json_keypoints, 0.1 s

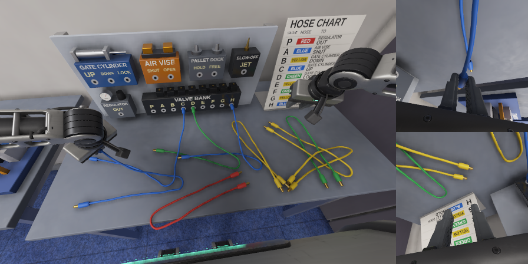R 449 -379 179, 47 -17 -87, 34 94 0, 30. L 401 278 108, 32 41 -86, -78 63 0, 13. Base. Head -7 52. Camera 114 -9 513, 61 -8 -79, -12 -99 0
{"right": {"points": [392.5, -358.6, 282.4, 440.4, -402.9, 178.7, 457.5, -355.5, 178.5]}, "left": {"points": [362.5, 229.1, 210.1, 388.3, 288.3, 107.6, 414.3, 267.2, 107.4]}, "base": [0.0, 0.0, 0.000], "head": [-0.122, 0.907]}

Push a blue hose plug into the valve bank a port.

{"right": {"points": [392.6, -358.8, 282.3, 440.6, -403.1, 178.5, 457.6, -355.6, 178.3]}, "left": {"points": [382.8, 199.4, 222.4, 426.2, 245.8, 120.1, 438.8, 229.7, 120.2]}, "base": [0.3, 0.0, 0.000], "head": [-0.123, 0.904]}
